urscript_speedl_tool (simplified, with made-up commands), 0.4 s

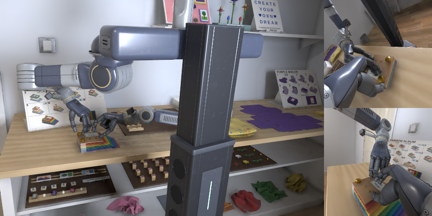R -257 487 1112, -61 74 -30, -76 -43 48, 30, tips 16 24 124, 23 69 125, 6 69 125, -10 40 66, -22 39 60. L -344 486 1121, 0 100 -1, -95 0 30, 29, tips 15 -25 124, 24 -70 126, 6 -69 126, -10 -42 61, -22 -40 55. Base. Camera 556, 2 30 95, 100 -6 0

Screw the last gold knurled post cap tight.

right: speedl(in_tool([0.001, 0.000, 0.000, 0.00, 0.00, 0.00]), a=5)
right: rq_move(141)
right: set_thumb([0.000, 0.000, 0.000])
right: set_index([0.000, 0.000, 0.000])
right: set_middle([0.000, 0.000, 0.000])
right: set_ring([0.000, 0.000, 0.000])
right: set_little([0.000, 0.000, 0.000])
left: speedl(in_tool([0.002, 0.000, -0.009, -0.01, 0.00, -1.91]), a=5)
left: rq_move(177)
left: set_thumb([0.000, 0.000, 0.000])
left: set_index([0.000, 0.000, 0.000])
left: set_middle([0.000, 0.000, 0.000])
left: set_ring([0.000, 0.006, 0.010])
left: set_little([0.002, 0.004, 0.013])
set_base([0.000, 0.000, 0.000])
